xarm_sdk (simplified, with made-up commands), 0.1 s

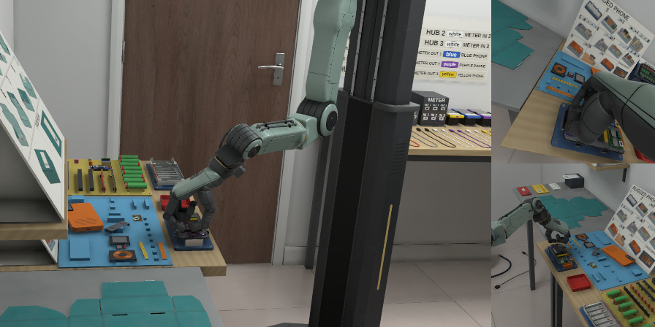R 552 117 39, 5 11 -99, 87 -49 -1, 2, tips 22 41 129, 24 72 131, 8 52 89, -13 48 79. Camera 1319 1510 705, -53 -80 -29, -85 53 9
arm.set_servo_cartesian([551.7, 117.1, 38.7, -179.5, -6.7, 60.5])
arm.set_gripper_position(15)
arm.move_thumb(22.1, 40.9, 128.8)
arm.move_index(24.4, 71.8, 131.1)
arm.move_middle(8.2, 52.3, 89.1)
arm.move_ring(-13.4, 48.0, 79.2)

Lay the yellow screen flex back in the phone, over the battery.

arm.set_servo_cartesian([598.9, 110.7, 38.6, -179.3, -6.6, 64.0])
arm.move_thumb(22.2, 40.2, 128.7)
arm.move_index(24.4, 71.8, 131.0)
arm.move_middle(8.2, 52.4, 89.3)
arm.move_ring(-13.4, 48.1, 79.0)
